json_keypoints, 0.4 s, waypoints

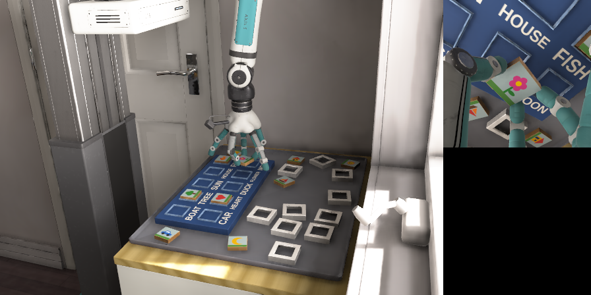R 375 60 73, 0 0 -100, 30 95 0, 46, tips 0 -31 147, 99 -32 139, 18 26 147, -18 25 146, -98 -32 140. Camera 790 -1118 612, -35 86 -37, 93 36 -6
{"arm": {"points": [375.6, 59.0, 193.0, 365.0, 28.0, 72.9, 385.1, 91.0, 73.2], "thumb": [0.0, -30.8, 146.9], "index": [99.3, -32.3, 139.4], "middle": [17.8, 25.8, 146.8], "ring": [-18.2, 25.2, 146.3], "little": [-98.5, -31.5, 140.0]}}

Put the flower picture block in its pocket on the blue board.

{"arm": {"points": [373.8, 41.9, 181.2, 373.6, 15.9, 61.3, 374.2, 67.5, 61.2], "thumb": [0.0, -25.7, 145.0], "index": [98.4, -32.3, 140.4], "middle": [16.5, 21.4, 145.3], "ring": [-17.6, 21.3, 145.1], "little": [-98.6, -31.5, 140.0]}}
